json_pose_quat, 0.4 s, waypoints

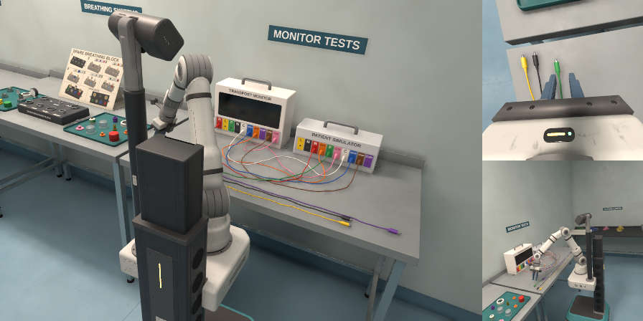R 406 446 883, 4 41 -91, 99 -10 0, 25. Base. Camera -748 -417 1557, 82 32 -47, 40 -91 7
{"arm": {"position": [0.406, 0.446, 0.883], "rotation": [0.142, -0.726, -0.655, -0.157], "gripper": 0.025}, "base": [0.000, 0.000, 0.000]}

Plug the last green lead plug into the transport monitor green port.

{"arm": {"position": [0.397, 0.474, 0.863], "rotation": [0.150, -0.701, -0.680, -0.153]}}
